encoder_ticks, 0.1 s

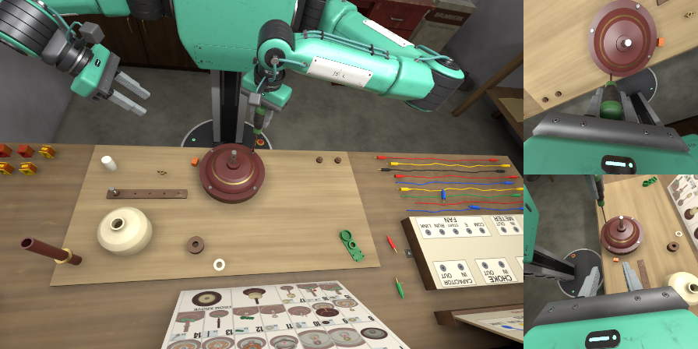R joints 79 76 -63 130 -57 69 -38, 413 -216 260, 0 67 -74, 100 1 1, 44. L joints 97 31 -82 127 101 -95 -117, 401 71 210, 0 0 -100, -56 -83 0, 29. Torso joints 577. Base. Camera 848 -26 694, -49 16 -86, 6 99 15
2946,2914,1328,3526,1400,2837,1616,44,3149,2403,1111,3493,3197,966,712,29,577,0,0,2048

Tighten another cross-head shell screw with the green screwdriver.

2947,2913,1328,3525,1400,2838,1617,44,3144,2406,1112,3493,3194,967,633,0,576,0,0,2048
